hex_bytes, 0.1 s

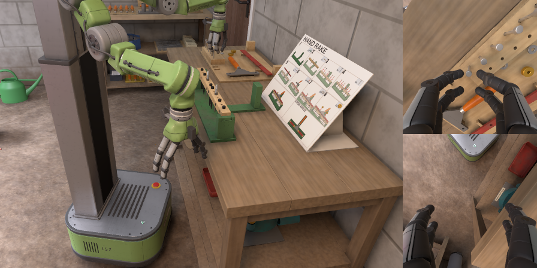R -36 564 738, 0 100 0, 75 0 66, 126, tips 18 -74 147, 18 74 147, -18 74 147, -18 -74 147. L 100 509 1612, 0 100 -1, 55 1 84, 22, tips 19 19 147, 18 -19 147, -18 -19 147, -18 19 147. Base. Camera 1399, 2 54 84, 100 -4 0

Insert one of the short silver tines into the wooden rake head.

8008008008008008000008008008008008008008008008008008008007FF802829800800800D24800800800800800800800800800800800800800800800
